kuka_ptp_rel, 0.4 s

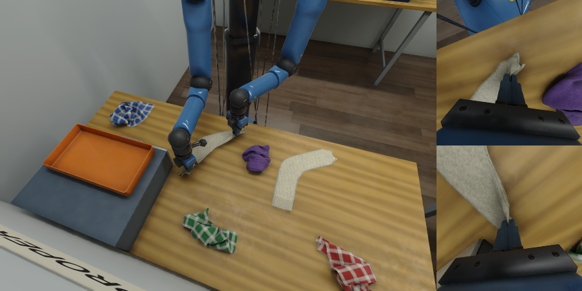R joints 21 6 95 0 -100 37, 452 -355 35, 2 0 -100, 85 53 1, 3. L joints -56 4 97 0 -100 -2, 297 -108 34, 1 -2 -100, 85 53 0, 3. Torso joints 728. Base. Camera 900 -262 885, -54 5 -84, 16 99 -4

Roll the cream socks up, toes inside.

R: PTP_REL {A1 -0.60, A2 -1.61, A3 10.59, A4 0.15, A5 -3.65, A6 0.65}
R: GRIP(1.4)
L: PTP_REL {A1 0.58, A2 -2.34, A3 11.25, A4 -0.44, A5 -3.36, A6 -0.69}
L: GRIP(1.3)
